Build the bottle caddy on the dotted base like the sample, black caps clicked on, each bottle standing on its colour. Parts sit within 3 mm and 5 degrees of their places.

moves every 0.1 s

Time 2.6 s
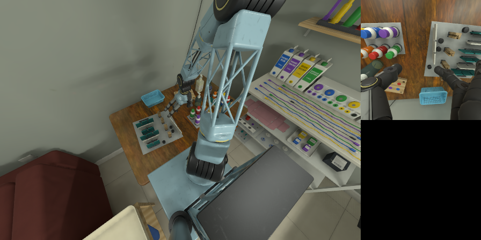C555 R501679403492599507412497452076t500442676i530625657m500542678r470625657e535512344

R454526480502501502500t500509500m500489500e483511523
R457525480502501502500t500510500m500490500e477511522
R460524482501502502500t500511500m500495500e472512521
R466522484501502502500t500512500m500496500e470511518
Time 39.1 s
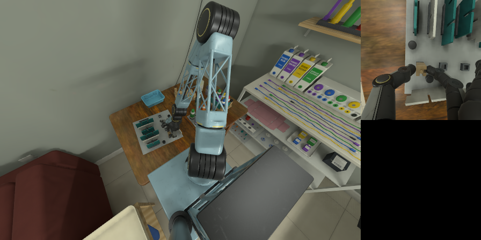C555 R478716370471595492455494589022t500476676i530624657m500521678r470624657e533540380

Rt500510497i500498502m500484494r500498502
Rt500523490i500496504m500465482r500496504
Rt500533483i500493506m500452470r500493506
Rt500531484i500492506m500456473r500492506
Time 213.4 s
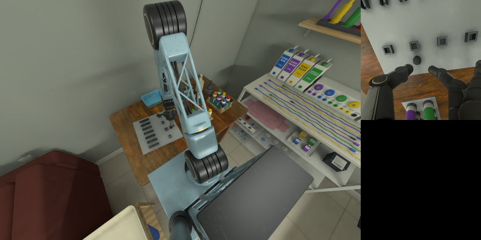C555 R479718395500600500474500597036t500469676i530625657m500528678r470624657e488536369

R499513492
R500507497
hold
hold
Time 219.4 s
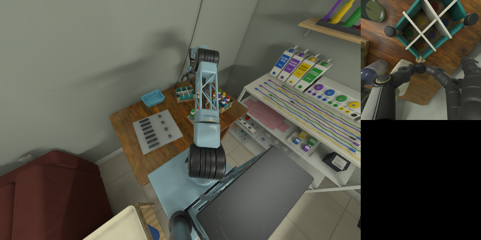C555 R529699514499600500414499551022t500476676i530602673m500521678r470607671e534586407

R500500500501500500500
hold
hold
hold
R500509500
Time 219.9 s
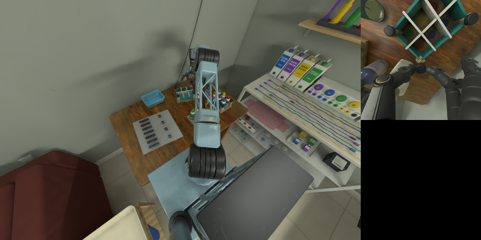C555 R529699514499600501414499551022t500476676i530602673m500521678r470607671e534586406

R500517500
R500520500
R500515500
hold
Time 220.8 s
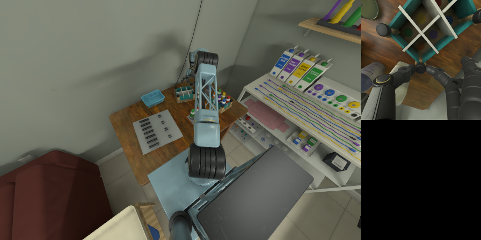C555 R529706514499600501414499551022t500476676i530602673m500521678r470607671e534590408

R500503500
R500505500
R500506500
R500505500
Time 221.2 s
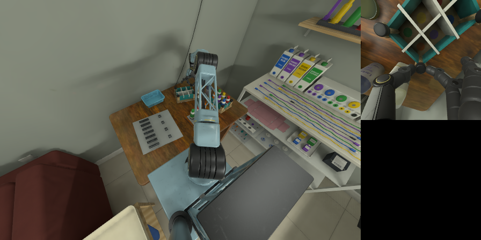C555 R529708514499600501414499551022t500476676i530602673m500521678r470607671e534591408

R500504500
hold
hold
hold
Rt500513495i500503498m500480492r500502498
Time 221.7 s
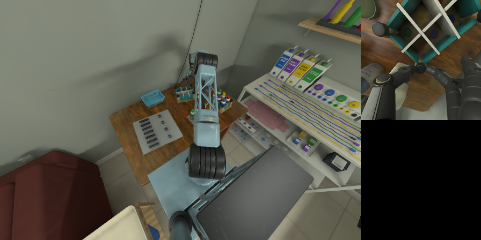C555 R529709514499600501414499551022t500476676i530602673m500521678r470607671e534592408

Rt500525489m500462481
R500502500t500536481i500500499m500448467r500499500
R500503499i500496502r500494503
R500504499i500494503m500449467r500492505
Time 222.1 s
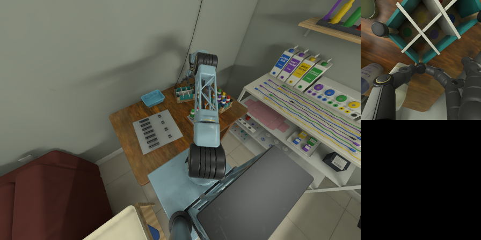C555 R529709514499600501414499551019t500478675i530602673m500520677r470606671e534592408

R500505500i500494503r500492505
R500506500r500493503
R500508499i500497501r500497501
R500509499i500498501r500498501
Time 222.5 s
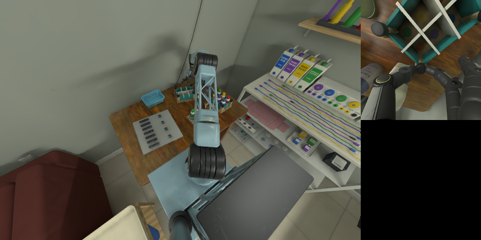C555 R529710515499600501414498551019t500478674i530596675m500520677r470597675e534592409

R500510499r500498501
hold
R500510499
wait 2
R500512499
R500513499
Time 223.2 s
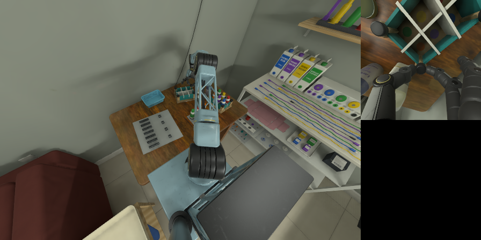C555 R529710515499600502414498551019t500478674i530595676m500520677r470595676e534593409

hold
R500513499
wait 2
R500515499
R500516499
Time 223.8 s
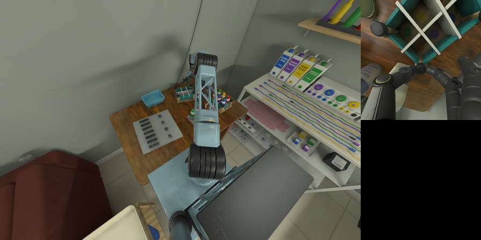C555 R529710515499600502414498551019t500479674i530595676m500520677r470595676e534593409

hold
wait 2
R500508499t500518493m500471487
R500501499t500499500m500499500
R500500499m500499500
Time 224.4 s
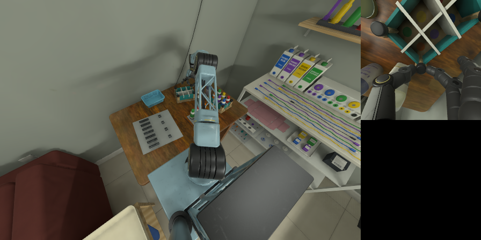C555 R529709514499600501414498551022t500477674i530595676m500522677r470595676e534592408

R500500499499500500500m500499500
Rt500500499m500499500
Rm500500499
Rt500498500m500502500
Rt500498500
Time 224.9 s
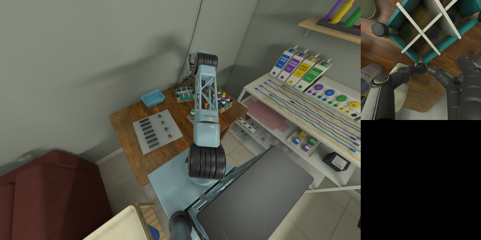C555 R529710514499600501414499551025t500475674i530595676m500523677r470595676e534593408

Rt500498500m500502500
R500499500t500499500i500502499m500501500r500502499
R500492500t500499501i500515492m500502500r500515492
R500483498t500497501i500520489m500503500r500519489
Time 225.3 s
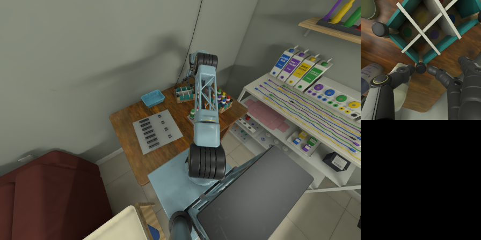C555 R529709514499600500414499551029t500473674i530599674m500525677r470600674e534592408

R503474489500499500500t500495501i500519488m500504500r500519488
R507469479500497501500t500496501i500515489r500515489
R512468467500496501500i500510492r500511492
R514469459500495501500i500507494
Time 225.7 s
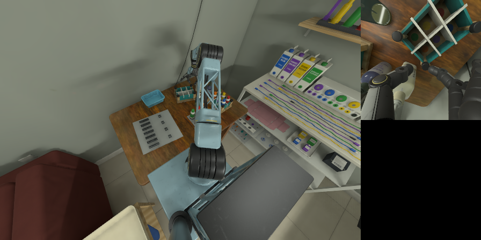C555 R532698507498600501413498548036t500469676i530621660m500529678r470622660e537576403

R515471454500495500500t500499500r500503497
R517473451499494500500
R518476449499494500500r500503497
R518478448499494501500r500503497
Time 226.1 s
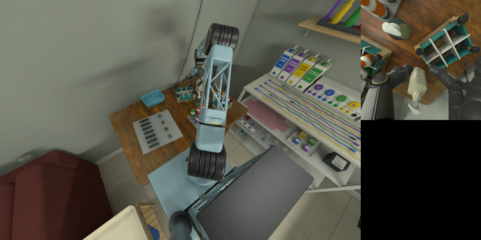C555 R538687488498600502409498541037t500469676i530624657m500529678r470621660e543554390

R518480448499494501500
R518483447499493501500
R519488447499493501500
R519491446499494501500r500503497
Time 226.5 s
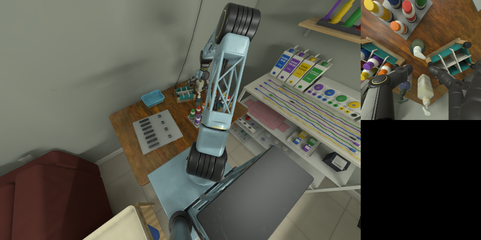C555 R545680467497600502406496533037t500469676i530624657m500529678r470620661e549538376

R519497445499494500500
R518504446499493500500
R516514453499494500500r500503497
R513523463499496501500
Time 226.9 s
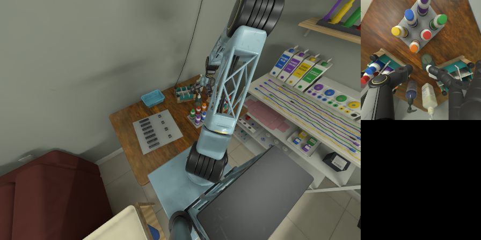C555 R553681446497600502403496524037t500469676i530624657m500529678r470619662e554529365

R508528476499497501500r500503497
R505527486r500503497
R502521493r500503497
R501515497
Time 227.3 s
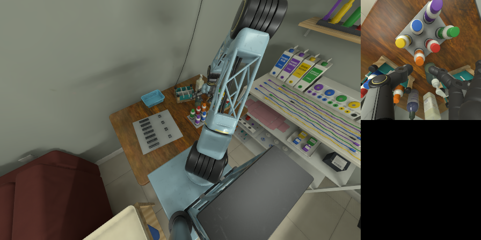C555 R555692438496600501403495522037t500468676i530624657m500529678r470616664e557532366

R500508500r500505496
R500503500
Rr500506495
Rr500505496
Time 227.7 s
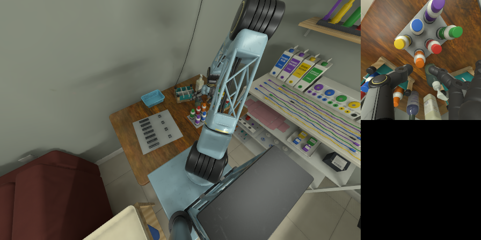C555 R555694438496600501403496522037t500468676i530624657m500529678r470620661e558533367

Rr500505496
hold
hold
R501508501
R501516502r500502498
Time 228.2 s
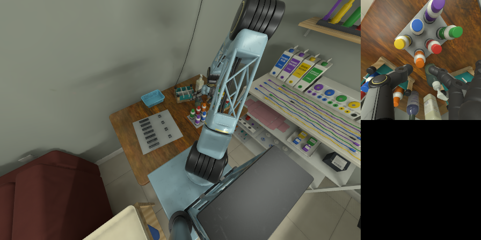C555 R555694439496600501403496522037t500468676i530624657m500529678r470623659e558533368

R501523501500499500500
R501522501
R500518499
R500512500r500503497
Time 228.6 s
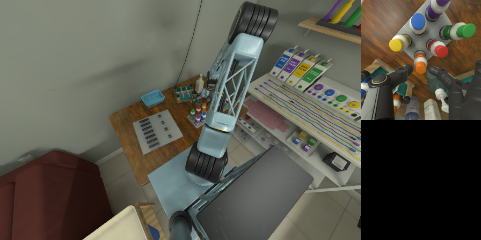C555 R556703439496600501402496521037t500468676i530624657m500529678r470623659e559538373

R500506500
hold
hold
Rt500503500m500498500r500502498
Rt500504500m500494500
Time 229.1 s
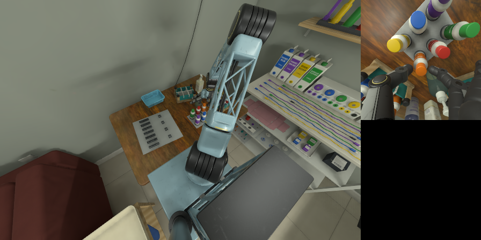C555 R556705439496600501402496521035t500470676i530624657m500528678r470622660e559539374

Rt500504500m500495500
Rt500504500
Rt500504500m500496500
Rt500504500
Rt500500501m500500501
Rt500510497i500497502m500485495r500502498
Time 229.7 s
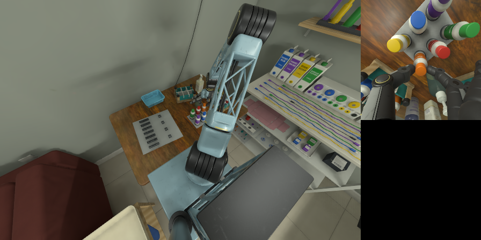C555 R556705439496600501402496521025t500475676i530624657m500523678r470621660e559539374

Rt500523490i500493506m500465483r500499501
Rt500535482i500492506m500451469r500495504
Rt500531484i500492506m500455473r500492506
Rt500531485i500492506m500456474r500492506
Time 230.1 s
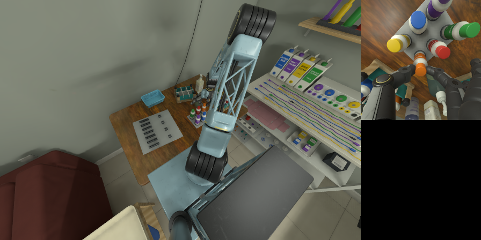C555 R556705439496600501402496521019t500478675i530616663m500520677r470616664e559539374

Rt500530486i500492505m500456475r500492506
Ri500492505r500492505
Rt500529486i500492505r500495503
R500498500i500492504m500457476
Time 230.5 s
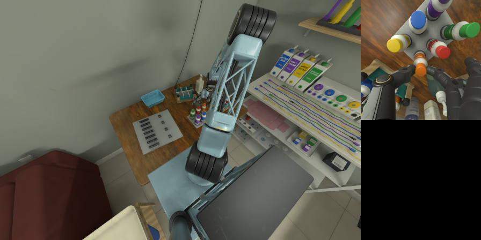C555 R556705439496600501402496521019t500478675i530606670m500520677r470606671e559539374

R500490500t500529487i500492504r500496502
R500480500i500493504r500495503
R502466504500501500500
R505456510i500495503r500496502
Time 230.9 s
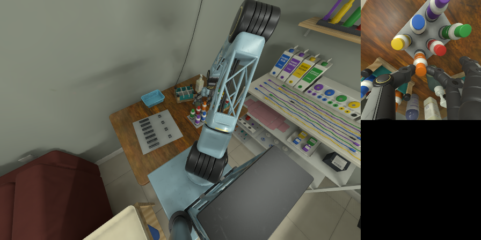C555 R556698439496600501402496521019t500478675i530598675m500520677r470602673e559535370

R510451520500502500500
R513454528500503500500
R514460538500504500500t500528487m500458477r500498501
R513466544499504500500
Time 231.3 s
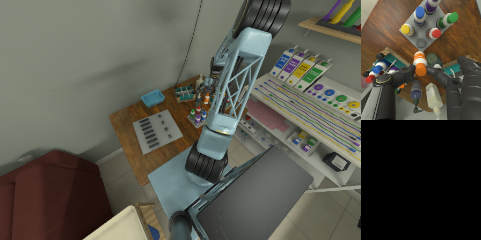C555 R561679450496600501403496525019t500478675i530595676m500520677r470599675e558531365

R510472549500505500500
R506477553500506500500
R499484555500506500500
R491489556500507500500
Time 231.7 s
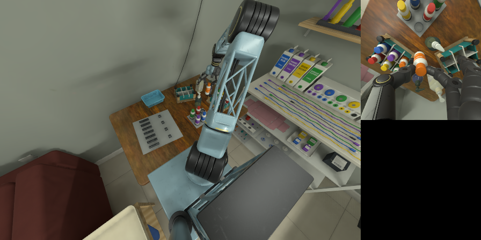C555 R563669470495600501405495532019t500478675i530595676m500520677r470598675e558538373

R482496553501507500500
R474500550501507499500
R465505545501507499500
R459509540501507500500
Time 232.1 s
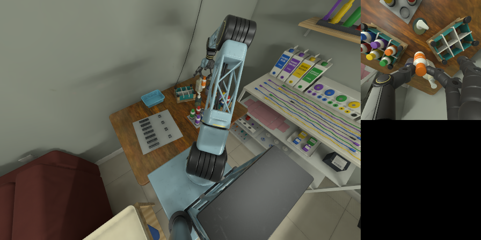C555 R553669491496600501409496542019t500478675i530595676m500520677r470598675e551550386

R454513532501506500500
R453516526501505500500
R454518520501504500500
R459520515501504500500
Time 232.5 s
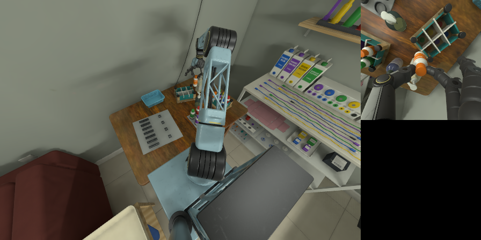C555 R535675502496600501413495548019t500478675i530595676m500520677r470598675e541561394

R468519509501503500500
R476518505501502500500
R486515502
R494511501
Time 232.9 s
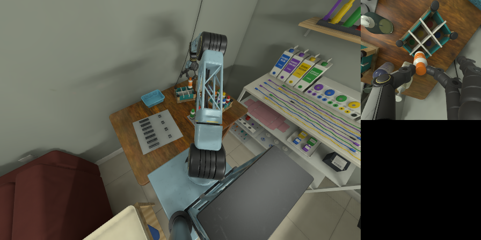C555 R525683505496600502414495551019t500478675i530595676m500520677r470598675e535566398

R498506500
hold
hold
hold
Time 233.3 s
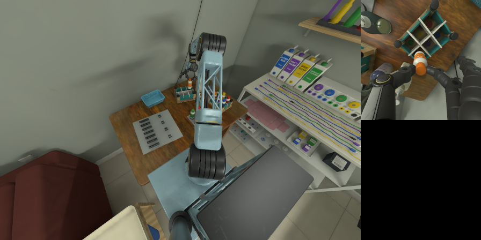C555 R524684505496600502414495551019t500478675i530595676m500520677r470598675e535567398

R500506501499500500500r500499500
R499514502
R498523501499500500500r500498500
R499525500r500497501
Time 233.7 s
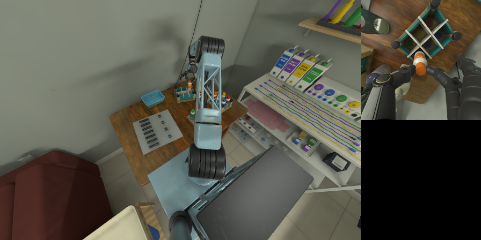C555 R524691505496600501414496551019t500478675i530595676m500520677r470596676e535570400

R500526499
R500525500
R500520500
R500513500
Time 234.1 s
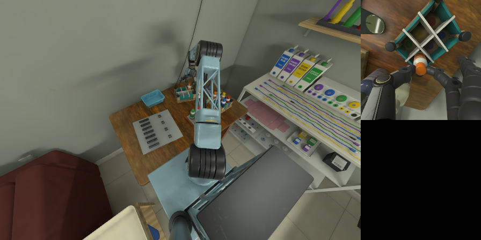C555 R524700505496600501414496551019t500478675i530595676m500520677r470594676e535576403

R500506500
hold
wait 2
R500499499
R500497499
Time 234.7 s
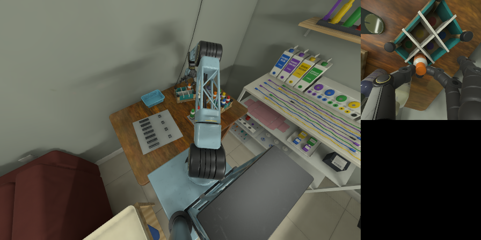C555 R524701505496600501414496551019t500478675i530595676m500520677r470594676e534577403

hold
R500499500
R500501500
R500503500
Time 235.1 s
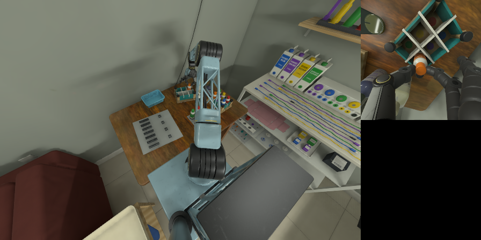C555 R524701505496600501414496551019t500478675i530595676m500520677r470594676e535576403

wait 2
Rt500514495m500477491
Rt500499500m500499500
Rm500501500
hold
Rt500500499
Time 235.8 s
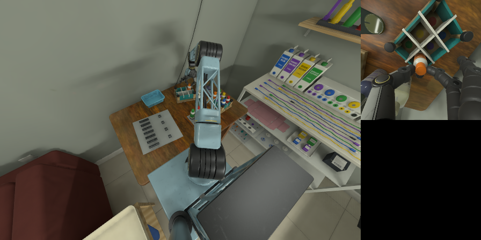C555 R524701505496600501414496551024t500476675i530595676m500523677r470594676e535576403

Rt500499500m500500499
Rt500497500m500502500
Rt500497500m500503500
Rt500497500
Ri500511494m500502500r500511494
R500495500t500499501i500517491m500502501r500517491
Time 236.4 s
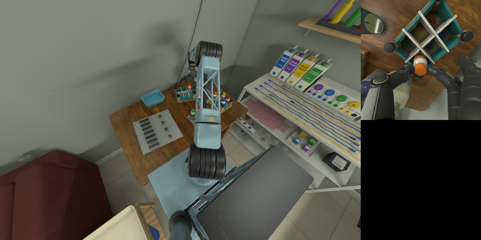C555 R524701505496600501414496551030t500472675i530600674m500526677r470600674e535577403

R500487500t500499501i500517490r500517490
R500480498t500497501i500516489m500504501r500516490
R498477494i500514490m500503500r500513490
R496479484t500497500i500510492r500510492
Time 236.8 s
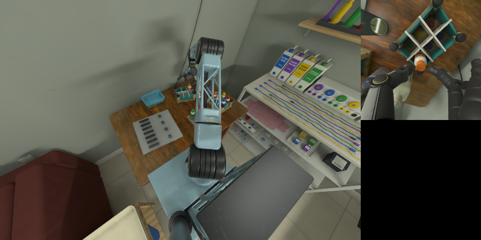C555 R523694504496600502414495551036t500470676i530621660m500529678r470620661e534572401

R493481470499501500500i500506495r500506495
R493485456
R494488449500502500500r500501499
R498492445
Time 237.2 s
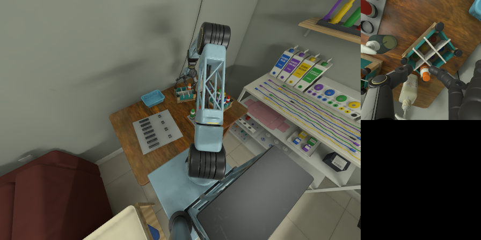C555 R521688486496600502415495553038t500468676i530625657m500529678r470624658e534556392

R501495444500502500500
R505497444
R509499445499501500500
R513500445499501500500
